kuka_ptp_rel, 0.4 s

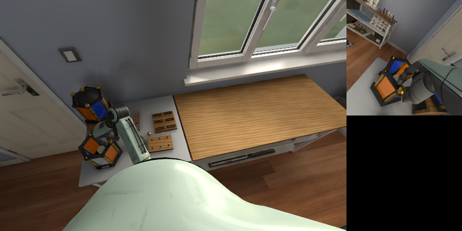R joints -20 14 105 32 -98 -51, 502 284 931, 0 0 -100, 14 99 0, 6, tips 3 38 149, 38 71 150, 8 54 84, -13 50 75. Torso joints 698. Base. Camera 101 -13 1667, 56 -10 -82, -18 -98 0

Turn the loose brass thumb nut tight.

GRIP(0.0)
SET_thumb({thumb_x 9.1, thumb_y 5.9, thumb_z 0.0})
SET_index({index_x -6.0, index_y -7.7, index_z -1.5})
